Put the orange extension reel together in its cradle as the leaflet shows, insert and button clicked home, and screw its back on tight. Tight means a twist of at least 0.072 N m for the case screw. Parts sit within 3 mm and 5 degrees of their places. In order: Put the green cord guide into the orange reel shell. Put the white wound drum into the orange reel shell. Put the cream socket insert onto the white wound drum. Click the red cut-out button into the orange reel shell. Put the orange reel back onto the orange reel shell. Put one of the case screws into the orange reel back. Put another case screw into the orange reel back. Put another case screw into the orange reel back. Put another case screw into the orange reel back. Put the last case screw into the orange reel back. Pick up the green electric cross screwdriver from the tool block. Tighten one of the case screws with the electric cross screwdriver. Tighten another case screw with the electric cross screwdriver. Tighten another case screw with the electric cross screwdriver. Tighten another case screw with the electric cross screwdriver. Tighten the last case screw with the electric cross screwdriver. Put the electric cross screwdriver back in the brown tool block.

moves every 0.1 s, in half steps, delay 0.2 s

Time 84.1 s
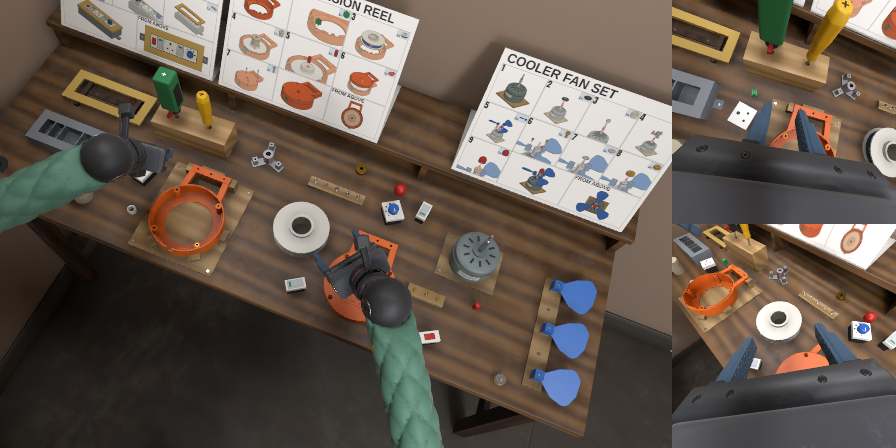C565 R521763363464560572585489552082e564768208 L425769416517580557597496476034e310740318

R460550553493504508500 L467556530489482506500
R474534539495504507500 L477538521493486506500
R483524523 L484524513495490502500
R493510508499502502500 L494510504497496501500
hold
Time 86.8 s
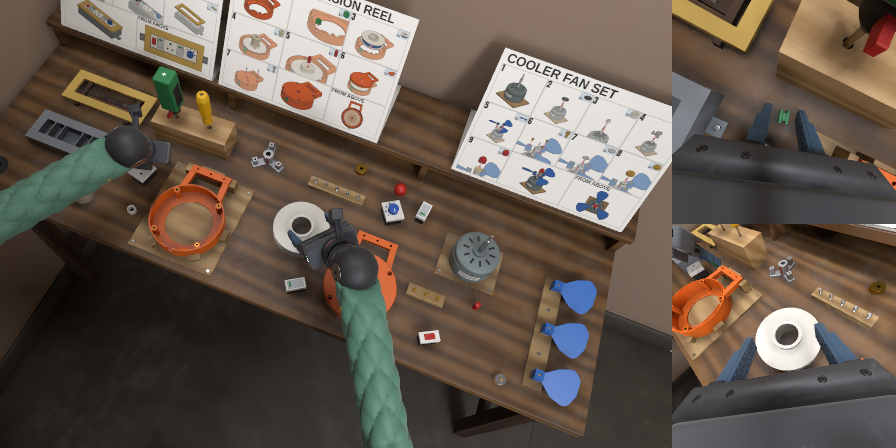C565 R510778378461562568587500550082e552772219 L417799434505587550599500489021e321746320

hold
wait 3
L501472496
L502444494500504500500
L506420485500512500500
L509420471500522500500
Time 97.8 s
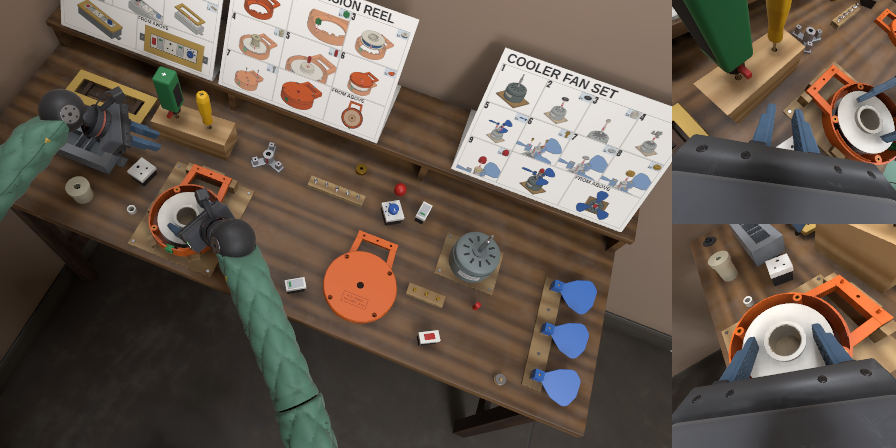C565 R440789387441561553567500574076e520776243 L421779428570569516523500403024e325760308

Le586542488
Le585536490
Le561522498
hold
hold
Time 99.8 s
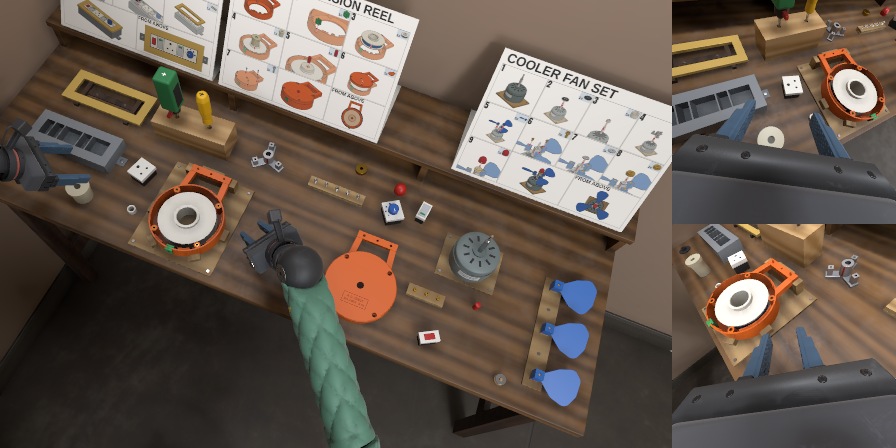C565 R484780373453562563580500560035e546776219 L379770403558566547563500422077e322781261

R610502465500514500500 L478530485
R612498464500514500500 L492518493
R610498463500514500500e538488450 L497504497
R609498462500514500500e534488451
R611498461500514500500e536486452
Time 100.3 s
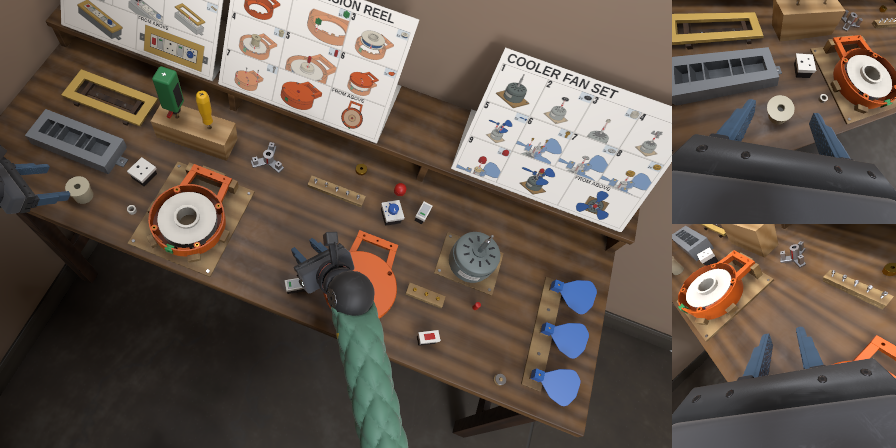C565 R513780364461562568587501549035e558773204 L371777398556566550566500425077e321783253

R611498461500514500500
R612498464500514500500
R610498465500514500500
R610500463500514500500
R609498462500514500500
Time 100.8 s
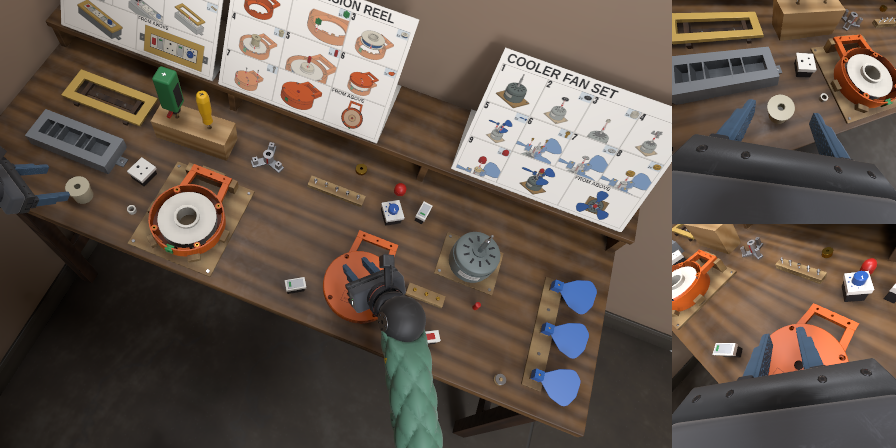C565 R541780355470562572592501538035e568768190 L371777398556566550566500425077e320783253

R613498462500514500500
R608498464500514500500e524482466
R610498463501514498500e521482467
R609500462501514498500
R609498462500514500500
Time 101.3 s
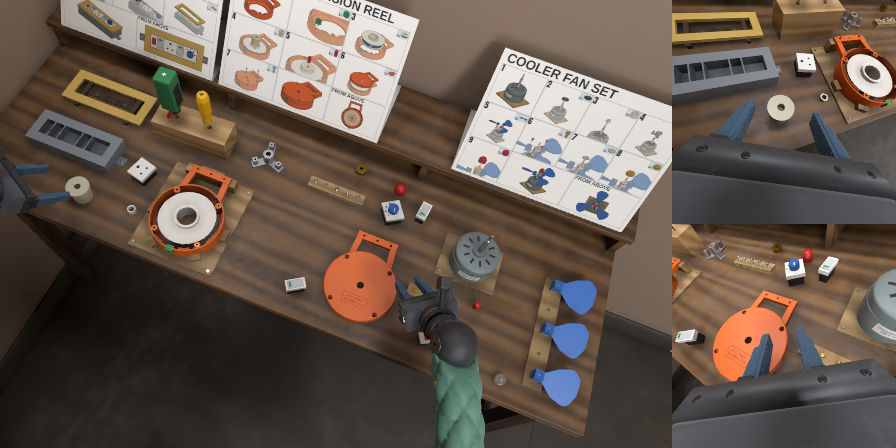C565 R570780346479562576597501526035e575763178 L371776398556566550566500425077e320783253

R610498463500514500500 L499498497
R606498463500514500500
R596500466500512500500
R582500471500510500500
R555506480499508497500e503496499
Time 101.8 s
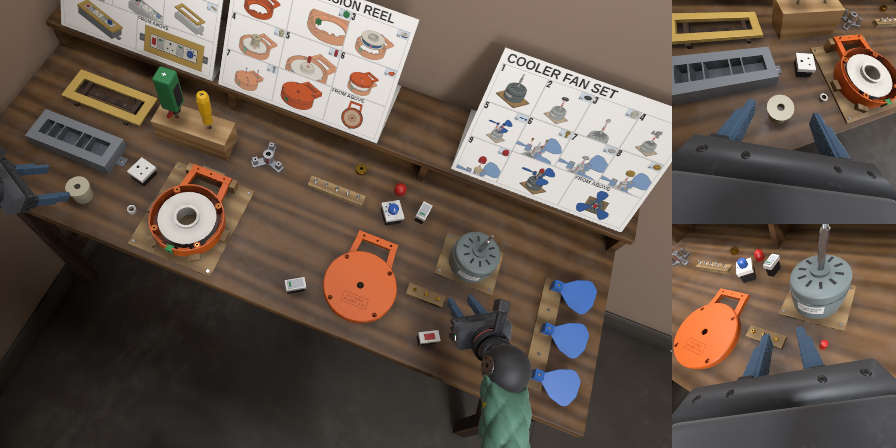C565 R598781337488562578599501514035e582756170 L372776398556566550566500425077e320783253

R533510487
R511510494500502500500
hold
R498498499
hold
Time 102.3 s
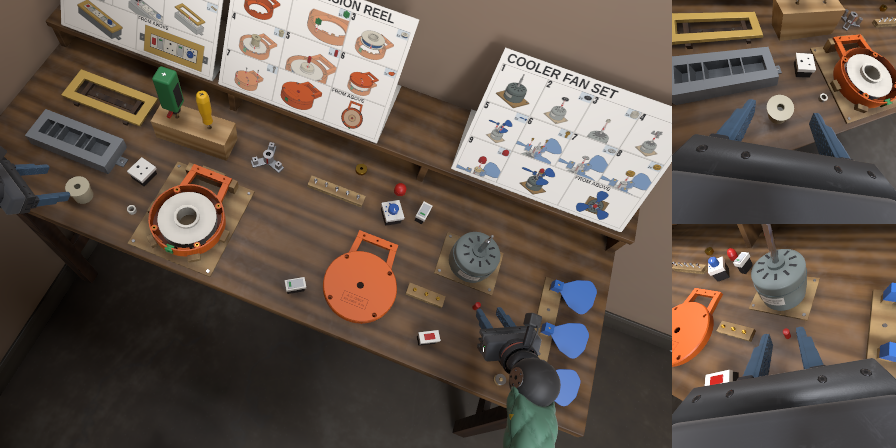C565 R609783333492562578600501510035e582755168 L372776398556566550566500425077e320782253

hold
hold
R496496499
R496496500 L496498499
R496496500
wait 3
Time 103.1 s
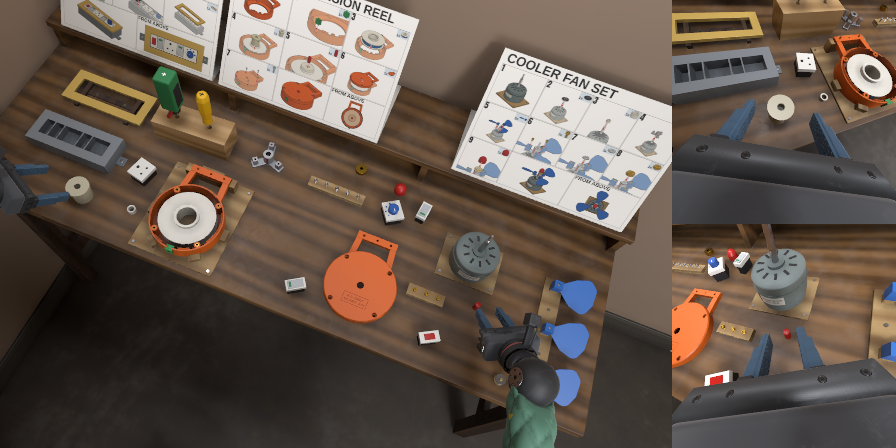C565 R609783333492562578600501510035e582755168 L371776398556566550566500425077e320782253

R499496497 L511516511500498500500
L525534524
L532548529
L525548524e531510518
L516540515e526510510
L507526505
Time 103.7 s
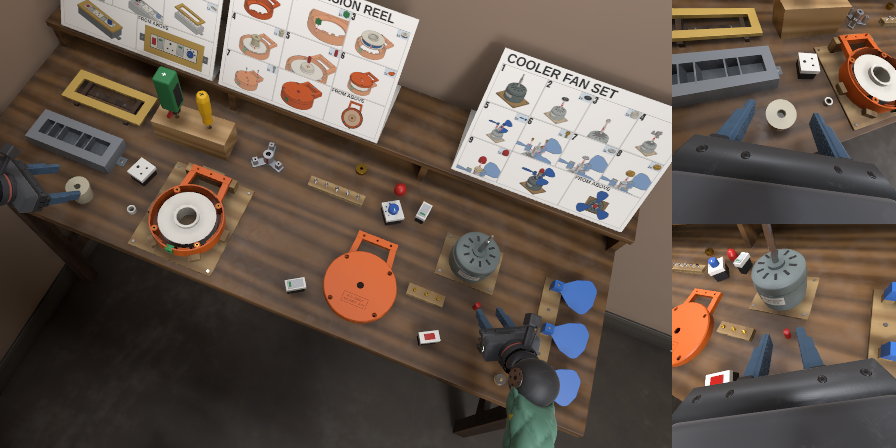C565 R609783333492562578600501510035e582755168 L376784402555566550567500426077e325784256

L498512499
hold
hold
L500498500500500500460
L500498500500500500460
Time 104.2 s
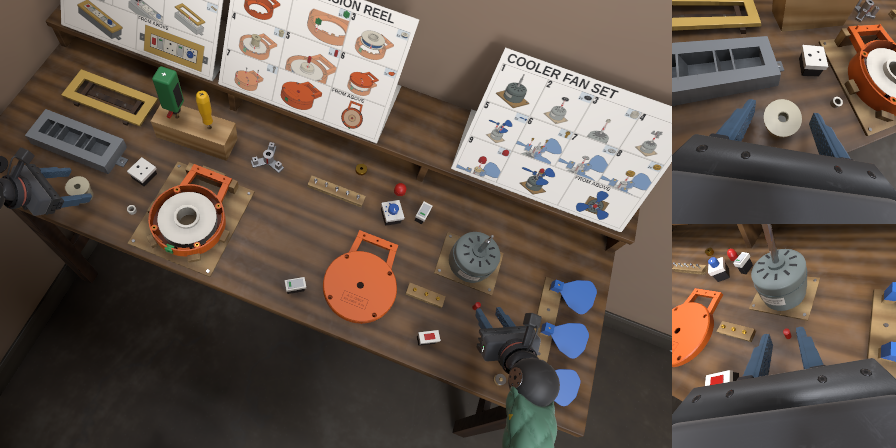C565 R609783333492562578600501510035e582755168 L378789404556566550567500426077e327785256

L498498499500500500460
L498496499500500500460
L498496499500500500490
L498498499500500500490
L498498499500500500490
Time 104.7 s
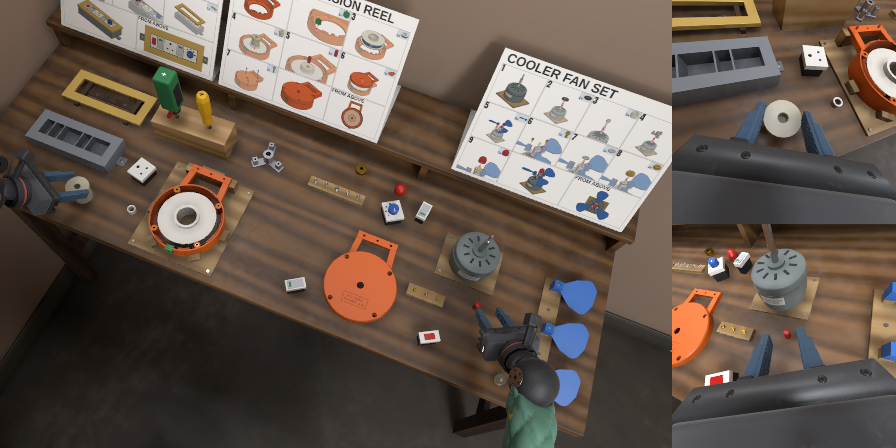C565 R609783333492562578600501510035e582755168 L378789404555566550567500426050e327785256

hold
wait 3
L499472497
L503444497e498494521
L523418491500504500500e501492532
L546414486500510500500e504492540
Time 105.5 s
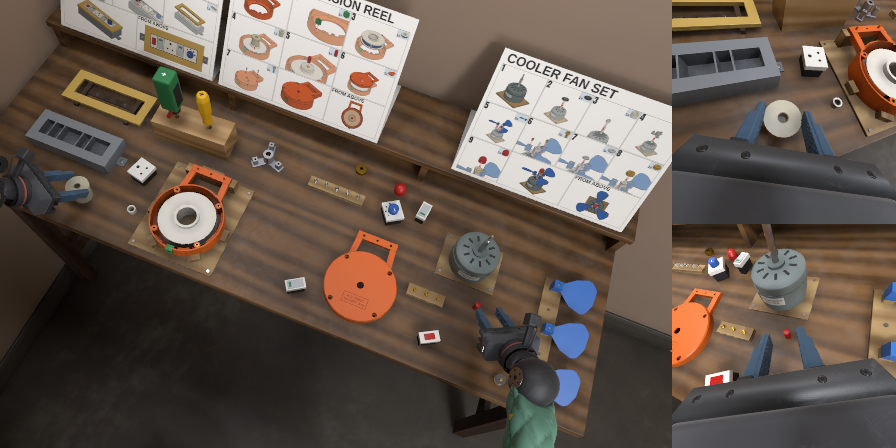C565 R609783333492562578600501510035e582755168 L378786404555566550567500426050e326784257

L577436478500516500500e513496539
L600462474500520500500e525502535
L612486470500522500500e534504528
L612494470500522500500e539506528
L613498468501522498500e541506526
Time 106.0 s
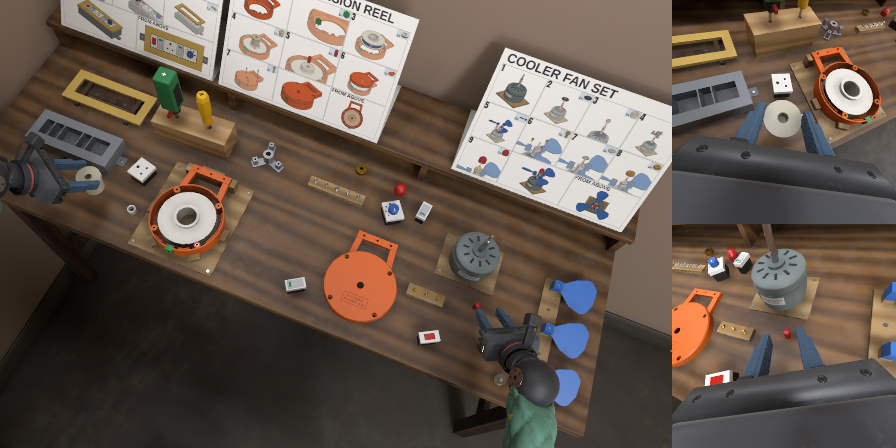C565 R609783333492562578600501510035e582755168 L396771399560567544558501419050e329784265

L613498468501522498500e544506530
L613498468500524500500e547504533
L608498469498524499500e549504534
L601502472498520499500e548504531
L582506476500516500500e541502522
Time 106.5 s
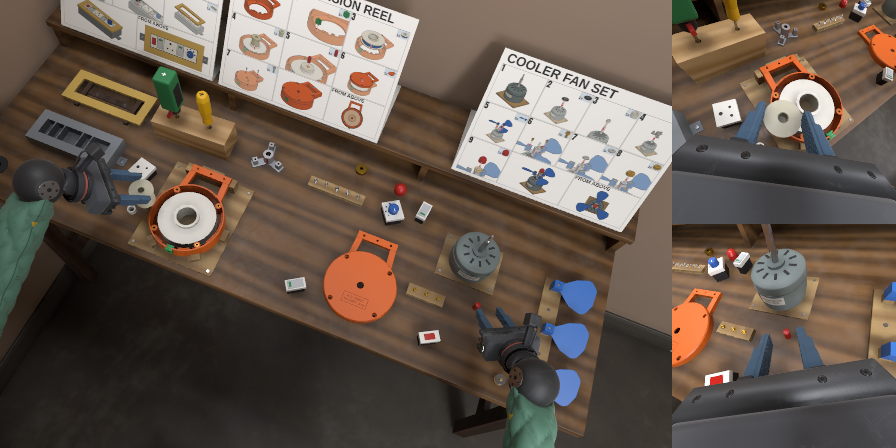C565 R609783333492562578600501510035e582755168 L426771392568567531541501409050e340785271

L556514483500510500500
L532518489
L510512495
L501502498501500498500
hold
